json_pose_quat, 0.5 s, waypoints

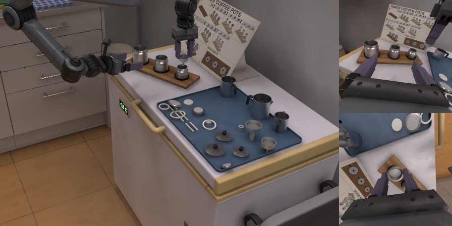R 322 -184 154, -1 0 -100, -60 80 0, 42. L 265 21 120, 84 -49 -22, -51 -86 0, 94. Base. Camera -1231 -519 951, 80 20 -57, 26 -97 3
{"right": {"position": [0.322, -0.184, 0.154], "rotation": [0.003, 0.315, -0.949, 0.000], "gripper": 0.042}, "left": {"position": [0.265, 0.021, 0.120], "rotation": [0.164, 0.755, -0.205, 0.601], "gripper": 0.094}, "base": [0.000, 0.000, 0.000]}

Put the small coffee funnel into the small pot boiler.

{"right": {"position": [0.374, -0.170, 0.122], "rotation": [0.002, 0.326, -0.945, 0.001], "gripper": 0.033}, "left": {"position": [0.264, 0.021, 0.120], "rotation": [0.164, 0.756, -0.205, 0.599]}}
